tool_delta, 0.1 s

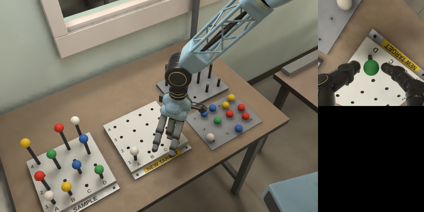R 47 870 630, -2 100 -5, -39 -6 -92, 41, tips 0 -34 175, 30 116 164, 0 31 178, -30 120 161. Base. Camera 1762, -1 76 65, 100 2 0

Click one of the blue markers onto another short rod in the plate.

R500500487500500500501t500499500i500507495m500501500r500503497 B500500500
